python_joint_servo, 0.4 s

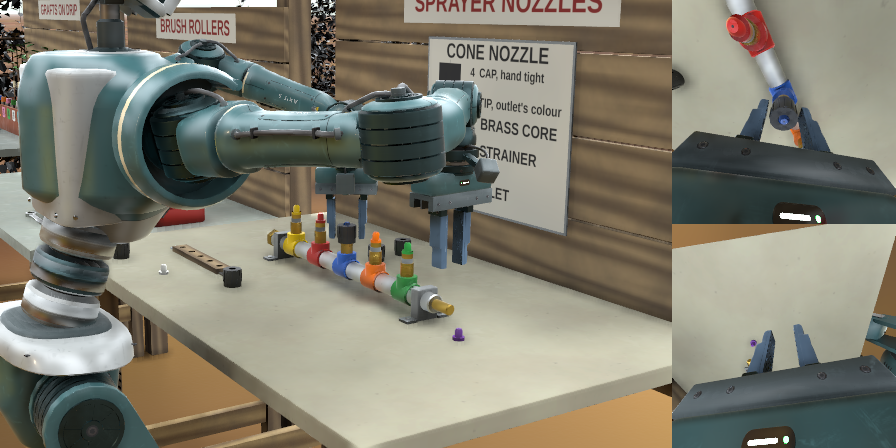R joints 105 73 -100 118 -84 91 -51, 383 -320 169, 0 0 -100, -99 -11 0, 28. L joints 102 29 -114 88 -78 72 108, 509 139 102, 1 0 -100, 80 -60 1, 43. Torso joints 389. Base. Camera -441 -1351 499, 52 83 -21, 85 -53 0
right.servo_j([1.831, 1.275, -1.752, 2.068, -1.471, 1.589, -0.891])
right.gripper.move(0.028)
left.servo_j([1.784, 0.506, -1.991, 1.531, -1.368, 1.261, 1.877])
left.gripper.move(0.043)
torso.move(0.389)
base.move(0.000, 0.000, 0.000)

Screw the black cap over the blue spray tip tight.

right.servo_j([1.832, 1.275, -1.751, 2.068, -1.470, 1.591, -0.891])
left.servo_j([1.817, 0.495, -2.040, 1.532, -1.330, 1.229, 2.740])
torso.move(0.388)
